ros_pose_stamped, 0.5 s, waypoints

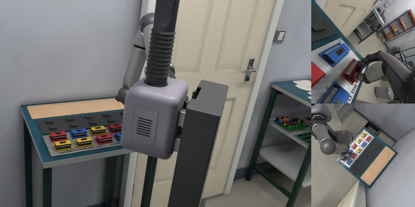R 180 -390 897, 0 1 -100, -71 -71 0, 22, tips 13 22 104, 20 57 105, 5 57 105, -9 34 54. Base. Camera -163 882 1626, 21 -89 -41, -95 -28 13
pose: {position: {x: 0.1799, y: -0.3904, z: 0.8968}, orientation: {x: -0.924, y: 0.381, z: 0.002, w: 0.002}}
gripper: {position: 0.0224}
thumb: {thumb_x: 0.0128, thumb_y: 0.0220, thumb_z: 0.1039}
index: {index_x: 0.0196, index_y: 0.0573, index_z: 0.1051}
middle: {middle_x: 0.0053, middle_y: 0.0566, middle_z: 0.1046}
ring: {ring_x: -0.0085, ring_y: 0.0337, ring_z: 0.0543}
base: {forward: 0.0000, left: 0.0000, turn_left: 0.000}

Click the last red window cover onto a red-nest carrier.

pose: {position: {x: 0.1799, y: -0.3898, z: 0.8821}, orientation: {x: -0.924, y: 0.382, z: 0.002, w: 0.003}}
thumb: {thumb_x: 0.0129, thumb_y: 0.0225, thumb_z: 0.1047}
index: {index_x: 0.0198, index_y: 0.0568, index_z: 0.1050}
ring: {ring_x: -0.0085, ring_y: 0.0337, ring_z: 0.0542}
base: {forward: 0.0000, left: -0.0001, turn_left: 0.000}
